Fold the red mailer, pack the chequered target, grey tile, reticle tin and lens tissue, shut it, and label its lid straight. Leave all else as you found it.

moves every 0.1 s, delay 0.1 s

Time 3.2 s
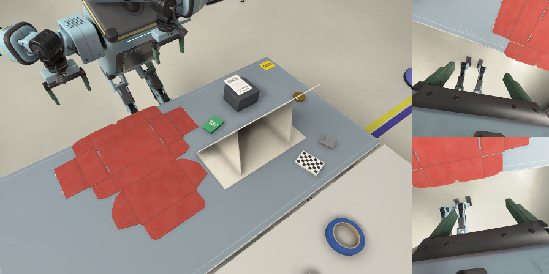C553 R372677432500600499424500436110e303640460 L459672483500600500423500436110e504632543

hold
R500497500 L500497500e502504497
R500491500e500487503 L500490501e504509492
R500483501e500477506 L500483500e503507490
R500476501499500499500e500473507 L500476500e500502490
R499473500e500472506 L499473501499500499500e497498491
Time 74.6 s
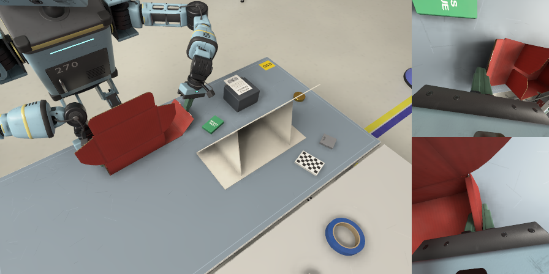C553 R400718380526590465420500440009e315655377 L474714445468591476426460446000e486655535

L477517483494501497500
L477517484496501497500
L488500488
L494489494
L493481494499500501500
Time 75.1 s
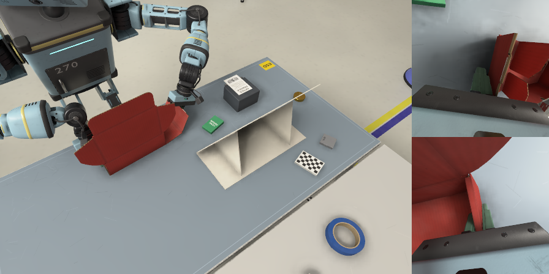C553 R400718380526590465420500440009e315655377 L464720438471590468424458450000e486658532

L491477492499500502512e500489496
L489477491498500503500
L489481491497501504530
L489487491496501507500
L489492490495501508524
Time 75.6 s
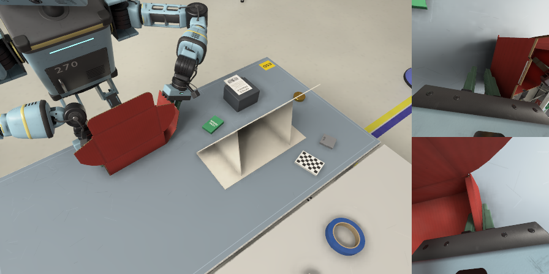C553 R400718380526590465420500440009e314655377 L459708435468588465426453452026e486654530

L489495489494501507500
L487496489494501507511
L481490486493501506500
L476485484494501503500
L477491484497500496500e499492484
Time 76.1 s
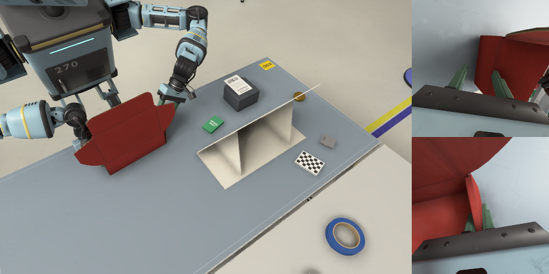C553 R400718380527590465420500440009e314655377 L452705430457580457431440458054e486657529

L483501484500498489500e498486478
L487508486506496480500
L491511488511494474497
L497514490510493472500
L503517492508492473493
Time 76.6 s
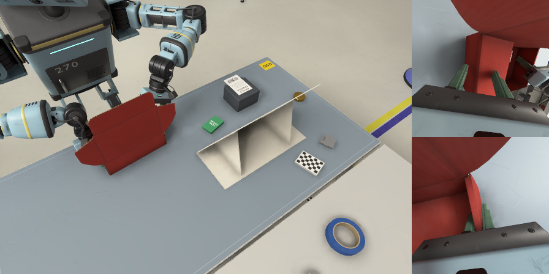C553 R400718380526590465420500440009e315655377 L442703422480589460420461454051e484649514

L506517494505492477500
L507515495502494482489
L508512497498497487500
L507512496495499491503e497501494
L508515494498499494500
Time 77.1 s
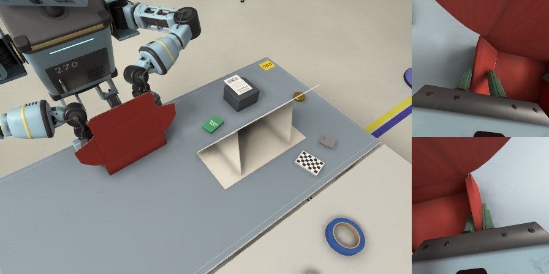C553 R400718380526590465420500440009e315655377 L443710419520592465418496443034e478644498

L507515492501498497500
L505514495
L504510498500500499494
L506505502500500499500
L507500504500500500475
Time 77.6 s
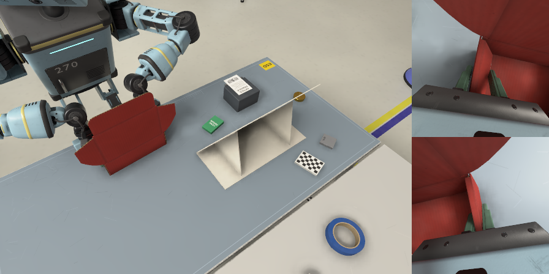C553 R400718380526590465420500440009e315655377 L445716417525590464419499441038e477647495

L506498503
R499510499 L505498502501500499500
L501499500
hold
hold
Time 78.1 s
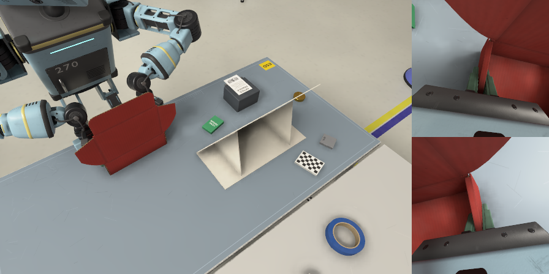C553 R400718380526590465420500440009e315655377 L448716418525590464419499441010e478646498

L500500499500500500497
hold
hold
L499500498500501500500
hold
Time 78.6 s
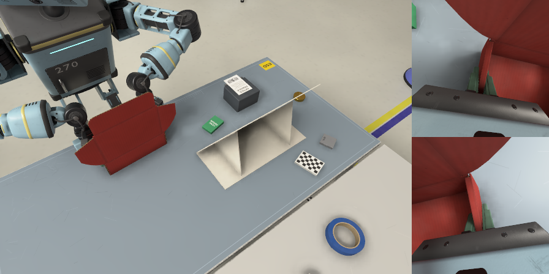C553 R400718380526590465420500440009e315655377 L448716418526590465420500441009e478646498

hold
L499505498
L499511498
L499515498
L498520499
L499522499e499508497
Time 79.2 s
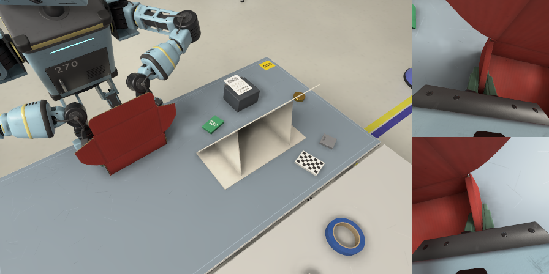C553 R400718380526590465420500440009e315655377 L448717418527589464420500441009e478647497

L498523499
L499519499
R499510499500500500525 L499518499501501501524
R497510503 L499515498
R495510505499499500500 L500511498
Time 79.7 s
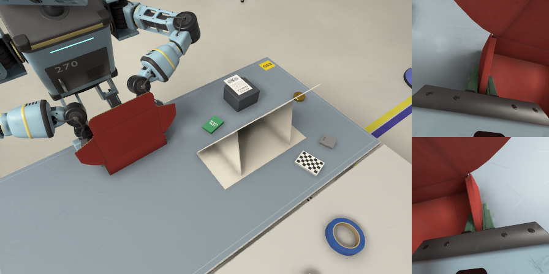C553 R400718380526590465420500440015e315655377 L448720418526590465419500441018e477648497

R493510503497500503500 L503510500501498496500
R492510498494503505500 L506511502502496492500
R494510498495503504500 L505511501501497494500
R497509500497501501500 L503510500
R500502501499499498500 L501504498498500499500
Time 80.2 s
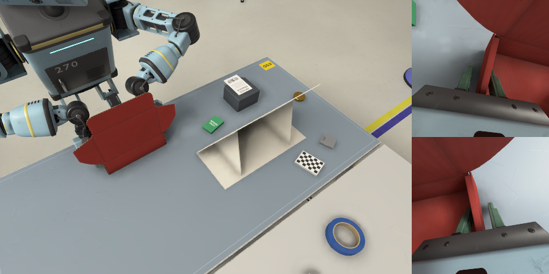C553 R398718381520590462419494442034e317654377 L449720419530590469420505440034e477647495

R501495502501498496500 L499497497497501501500
R501495501 L499496497
R500497500
hold
L501500500499500500500
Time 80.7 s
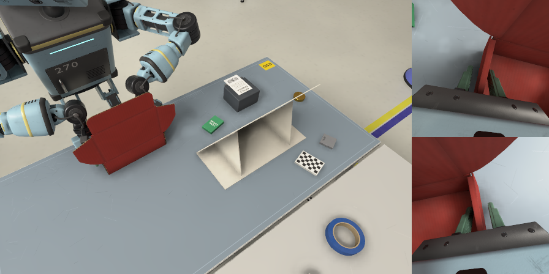C553 R398716382524590464420497441034e315654377 L448718418528590467420503440034e477647496

hold
hold
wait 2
R499501500 L500501501
R498502500
L500501501
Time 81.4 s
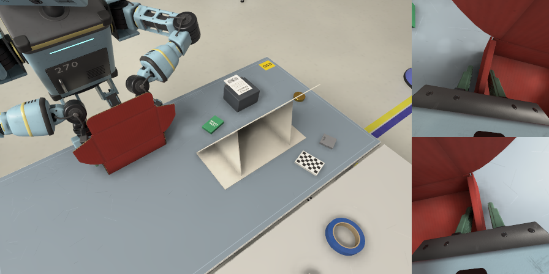C553 R398716381524590463420497441034e315654377 L448718418528590466420503440034e477647496

hold
hold
R497488505e499491500 L496489505
R494475510e494484499 L492476510
R491466514e494481500 L489466513
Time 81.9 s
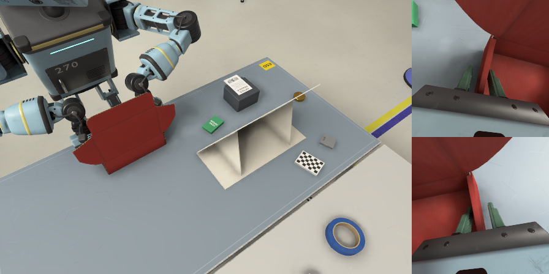C553 R397715382524590463420497441034e314653377 L448717419528590466420503440034e477646497

R490464516e494481500 L487464514
R490463515500500500500e494479501 L488463514e499477507
R491467513e496481502 L489467513e499478506
R494479508 L494479508
R498494503
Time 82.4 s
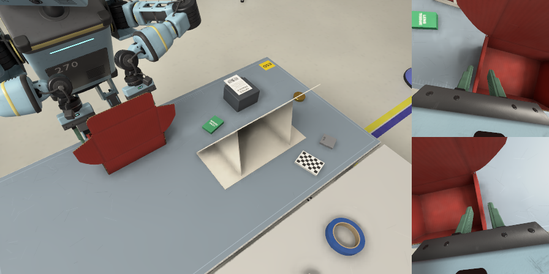C553 R392694391524590463420497440034e311642377 L441696427528590466420503440034e477635501

hold
L500501499
hold
hold
L500500500
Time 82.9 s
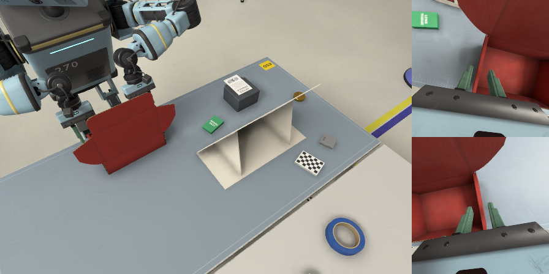C553 R392694391524590463420497441034e310641377 L441696427528590466420503440034e477634501

R501500500
L500499500
hold
hold
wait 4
R488495500 L518496508
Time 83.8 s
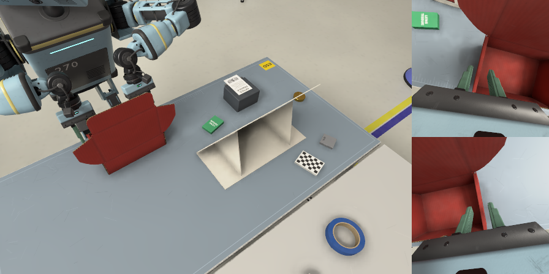C553 R392694391524590463420497441034e311641377 L441695427528590466420503440034e477634501

R475490499 L537491517
R469487499 L547488522
R468487499 L550487523e512501551
R470489498 L546488521e508502545
R475491498 L537490517e504503533
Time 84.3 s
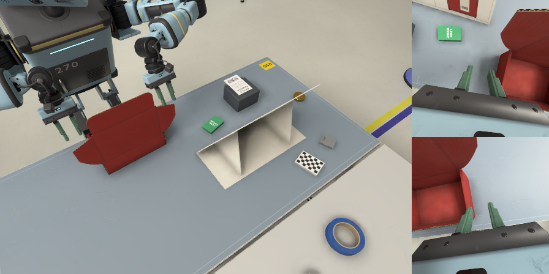C553 R378688391524590463420497440034e298639377 L463690437528590466420502440034e483635521

R486495499 L522495509
L508499503
R500500499
hold
hold
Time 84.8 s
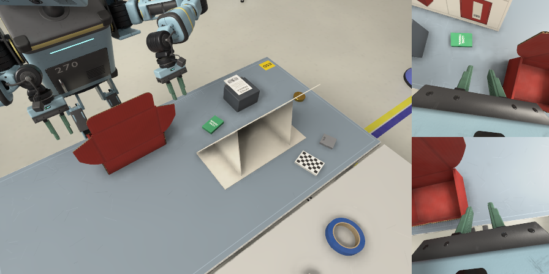C553 R373686390524590463420497440034e290639377 L470688441528590466420503440034e484636531

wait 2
B499501499
B499503498
B498504497
B498505497
B497507496
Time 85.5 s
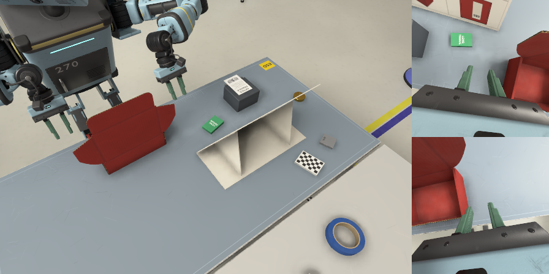C553 R372686391524590463419497441034e290639379 L470688441528590466420503441034e485636531

B496508495
B496509494
B496511493
B495512492
B494513492
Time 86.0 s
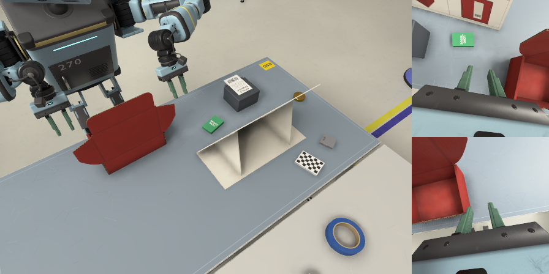C553 R373686395523590463418497443034e290639384 L471688443528590466418503442034e488636532

B493514491
B493516490
B493517489
B492518488
B491519488
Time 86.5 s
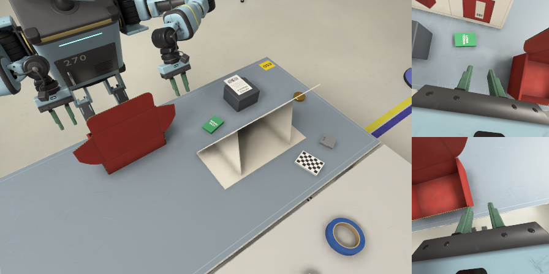C553 R373686402522590462416497446034e290639394 L474688446526590465416503445034e493636534

B491521487
B490522486
B490523485
B490524485
B489525484
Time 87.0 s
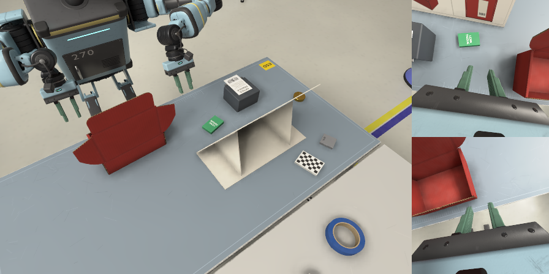C553 R374686411520590461413497450034e291639408 L477688450524590463414503450034e501636538

B488526483
B488527483
B488528482
B488529481
B487530481
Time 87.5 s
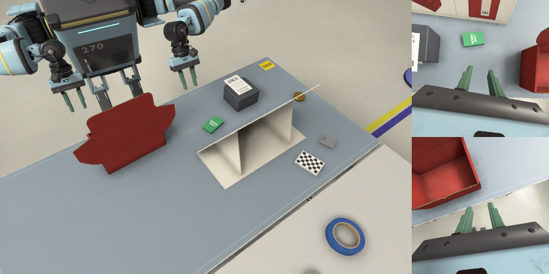C553 R376686423517590460410497456034e293639425 L481688455522590462411503455034e511636541

B486531480
B486532480
B486533479
B486533478
B485534478
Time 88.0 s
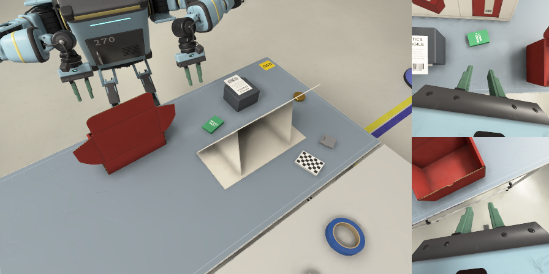C553 R379686437514590458407497463034e296639445 L486688461519590460407503462034e523636544

B485535478
B485536477
B484536477
B484537477
B484538476
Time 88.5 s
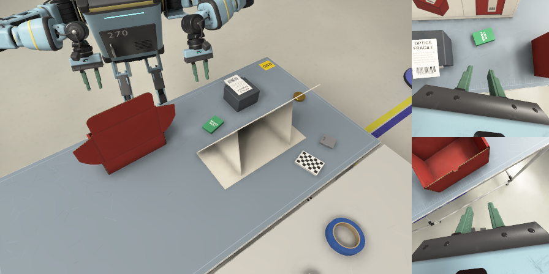C553 R384686452510590457404497471034e302639468 L493688466515590459404503471034e536636546

B484538475
B483538475
B483539475
B483540475
B483540475
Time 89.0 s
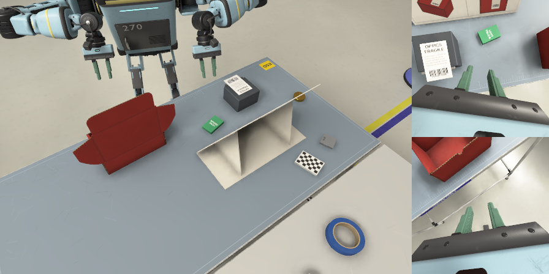C553 R391686468506590457402497480034e311639492 L500688472511590457402503480034e551636547

B483540474
B483540474
B483541474
B483541474
B482541474
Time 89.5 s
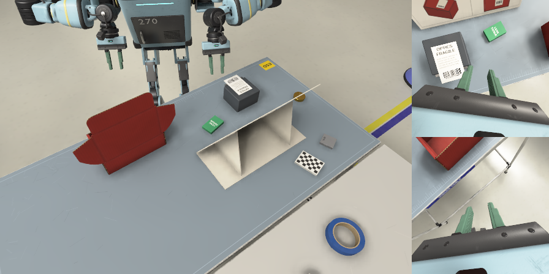C553 R398686482502590456401497489034e322639515 L508688477508590457401503489034e567636547

B482541474
B482541474
B483541473
B483541473
B483541474
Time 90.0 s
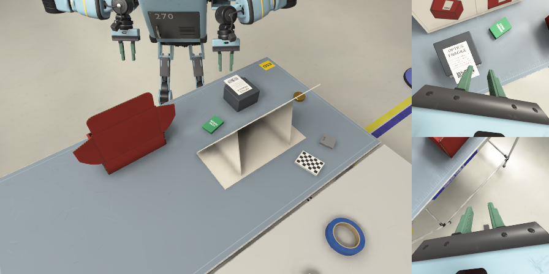C553 R409686498498590456400497499034e336639538 L517688481503590456400503499034e583636545

B482541474
B482541474
B482541474
B483541474
B483540474
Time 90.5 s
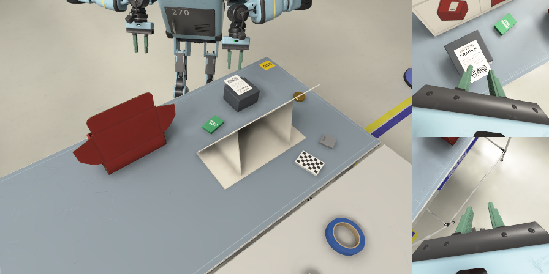C553 R422686514493590457401497510034e353639560 L528688485498590456401503510034e599636541

B483539475
B483539475
B484539475
B484539476
B484538476
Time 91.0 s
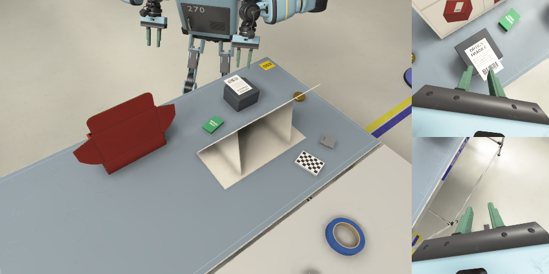C553 R435686526489590457402497520034e370639579 L537688487494590456402503520034e614636536

B484537476
B484536476
B484536477
B484536477
B485535478
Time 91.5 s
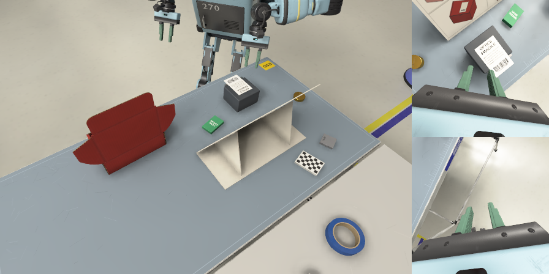C553 R448686537485590459404497529034e389639595 L546688488490590457404503529034e627636530

B486534479
B486533479
B486532479
B486531480
B487531480
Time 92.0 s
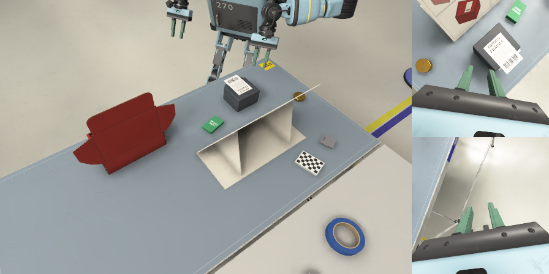C553 R461686545482590460407497537034e406639608 L555688489486590458407503537034e639636524

B487530481
B487529482
B488528482
B489526483
B489525484
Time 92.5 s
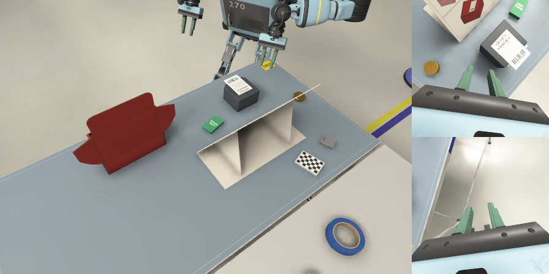C553 R472686552479590462410497544034e423639618 L562688488483590459410503543034e648636517

B489525484
B489524484
B490522486
B491521487
B491520487
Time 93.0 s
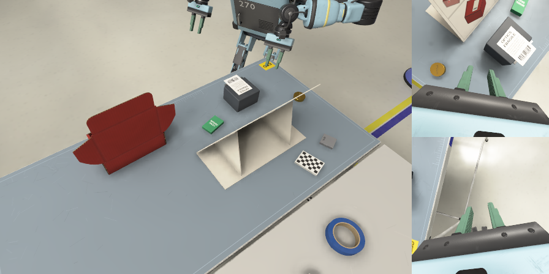C553 R483686556476590463413497549034e437639626 L568688488481590460413503549034e656636512

B492519488
B492517489
B493516489
B493515490
B494514491
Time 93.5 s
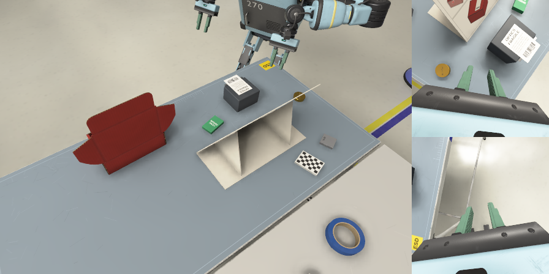C553 R490686560475590464415497553034e448639631 L573688487479590461415503552034e661636507

B495513492
B495511493
B495510494
B496509494
B497507495
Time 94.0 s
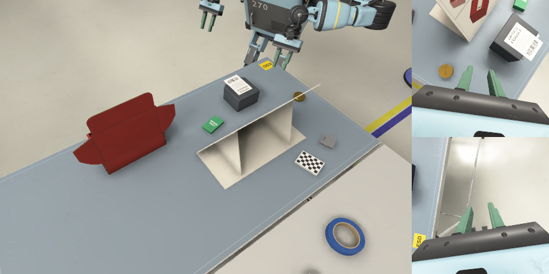C553 R495686561474590465417497555034e455639634 L576688487478590462417503555034e665636504

B497506496
B498505497
B499503498
B499502499
B499502499
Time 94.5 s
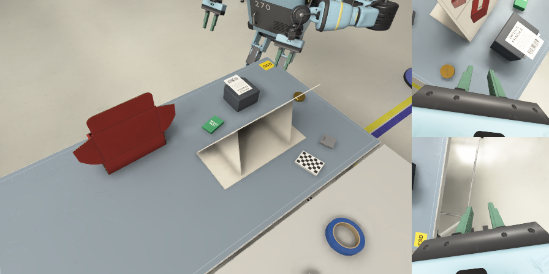C553 R498686562473590465418497557034e459639636 L577688486477590462417503556034e666636502

B500506493
B501513485
B502518479
B501518481
B500511489
